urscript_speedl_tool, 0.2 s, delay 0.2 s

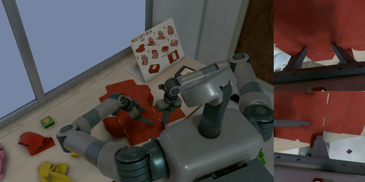R 150 1183 1013, -10 99 -4, 92 11 37, 0. L 54 1214 1083, 59 77 24, -37 0 93, 95. Base. Camera 1233, 0 68 73, 100 0 0

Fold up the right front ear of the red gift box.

speedl(in_tool([-0.005, -0.012, 0.048, 0.00, 0.00, 0.00]), a=5) # right
rq_move(254) # right
speedl(in_tool([-0.001, -0.002, 0.000, 0.00, 0.00, 0.00]), a=5) # left
rq_move(64) # left
set_base([0.000, 0.000, 0.00])
